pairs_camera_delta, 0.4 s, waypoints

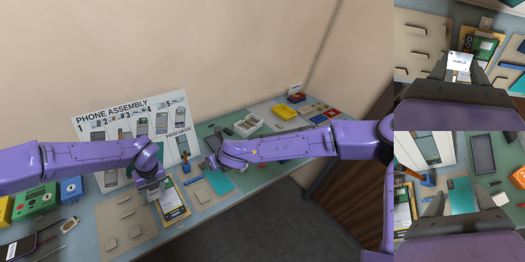R 65 114 720, -19 25 95, 89 -36 28, 71. L -153 215 665, 0 76 65, 88 -31 36, 54. Base. Camera 1450, 0 -75 -67

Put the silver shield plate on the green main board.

R: position x=+0 y=+0 z=+0 | L: position x=+31 y=-23 z=+38 rotation rx=+0.6 ry=+0.1 rz=-0.1 grip=-2 | base forward=+0 left=+0 turn_left=+0.0
